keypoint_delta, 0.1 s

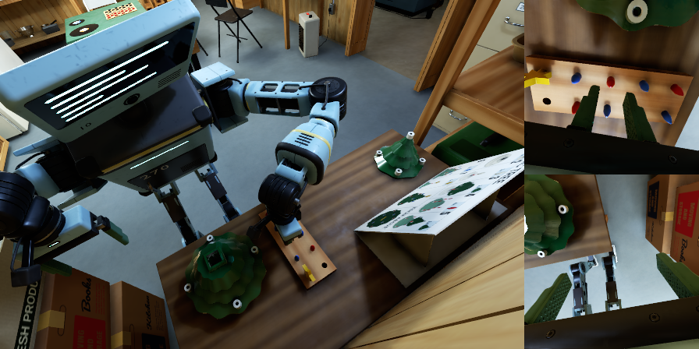R -414 451 177, 0 100 0, -86 0 -51, 110. L -20 637 279, -1 100 0, -40 0 91, 32. Base. Camera 727, -10 78 61, 99 13 0

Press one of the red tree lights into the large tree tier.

R500500500 L501502500500500501500500501 B500500500
